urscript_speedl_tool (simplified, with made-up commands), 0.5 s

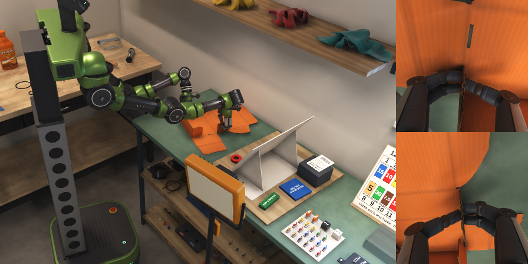R 196 1277 1800, -5 100 -2, 39 0 -92, 0, tips 0 -7 128, 12 7 130, -12 7 129. L -18 1307 1952, -9 100 -4, 40 0 -92, 0, tips 0 7 127, 12 -7 129, -12 -7 129. Base. Camera 1315, 3 59 81, 100 -5 0

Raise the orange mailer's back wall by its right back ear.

right: speedl(in_tool([-0.035, 0.000, -0.013, -0.01, 0.53, 0.00]), a=5)
right: rq_move(255)
right: set_thumb([0.000, 0.000, 0.000])
right: set_index([0.000, 0.000, 0.000])
right: set_middle([0.000, 0.000, 0.000])
left: speedl(in_tool([0.000, 0.000, 0.000, 0.00, 0.00, 0.00]), a=5)
left: rq_move(255)
left: set_thumb([0.000, 0.000, 0.000])
left: set_index([0.000, 0.000, 0.000])
left: set_middle([0.000, 0.000, 0.000])
set_base([0.000, 0.000, 0.000])
